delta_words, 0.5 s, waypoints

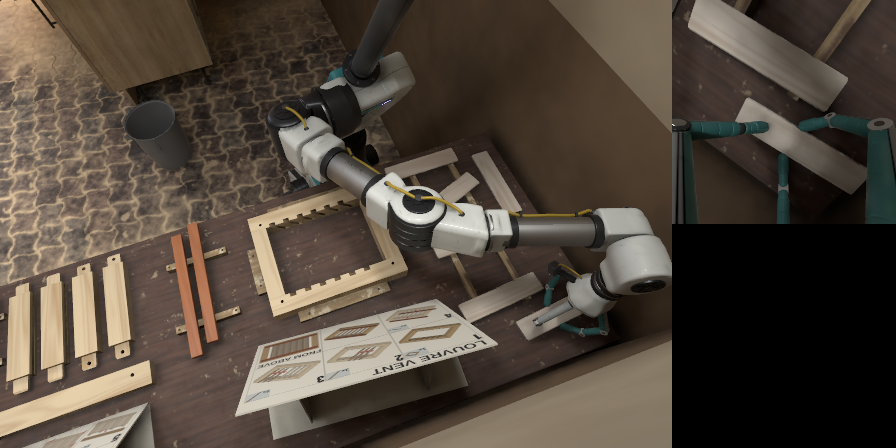R 424 936 212, -14 99 -7, 90 15 40, 49, tips 0 -30 180, 27 14 180, -28 15 180. Base. Camera 930, -5 89 44, 100 5 0

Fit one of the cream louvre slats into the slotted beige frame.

R left 5 up 44 away 2 tipaway 1 ccw 3 close 16t500501500i496499499m505498498 B500500500
